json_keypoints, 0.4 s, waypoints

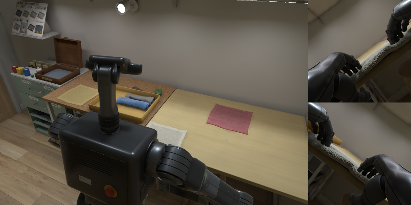R 370 -82 747, 68 17 -71, 69 17 70, 55, tips 15 13 124, 21 83 126, 4 82 125, -13 81 121, -28 82 110. L 372 62 748, 68 -18 -71, -69 17 -70, 56, tips 15 -12 125, 21 -84 126, 4 -82 126, -12 -81 122, -27 -82 109. Base. Camera -392 -356 1602, 77 35 -54, 41 -91 -1
{"right": {"points": [288.7, -101.9, 832.8, 344.4, -88.1, 721.0, 396.2, -75.6, 773.3], "thumb": [15.1, 12.9, 124.4], "index": [20.7, 83.4, 125.8], "middle": [4.0, 81.6, 125.5], "ring": [-12.8, 80.9, 121.4], "little": [-27.6, 82.2, 109.6]}, "left": {"points": [290.9, 83.9, 833.1, 346.0, 68.9, 721.0, 398.3, 55.9, 774.0], "thumb": [14.9, -12.4, 124.6], "index": [21.3, -83.8, 125.8], "middle": [4.1, -82.1, 126.0], "ring": [-12.1, -81.5, 121.8], "little": [-27.2, -82.0, 109.4]}, "base": [0.0, 0.0, 0.000]}

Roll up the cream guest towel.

{"right": {"points": [293.1, -100.8, 838.0, 360.1, -84.1, 737.7, 388.9, -77.2, 766.6], "thumb": [15.2, 29.1, 124.4], "index": [20.8, 63.3, 124.9], "middle": [3.9, 62.5, 124.8], "ring": [-12.8, 62.2, 121.6], "little": [-27.6, 64.6, 109.5]}, "left": {"points": [294.5, 83.0, 837.4, 358.5, 66.1, 734.4, 392.4, 57.6, 768.4], "thumb": [15.0, -29.3, 124.6], "index": [21.3, -64.1, 125.0], "middle": [4.1, -77.6, 125.2], "ring": [-12.1, -62.2, 122.0], "little": [-27.4, -64.6, 109.4]}, "base": [0.1, -0.3, 0.000]}
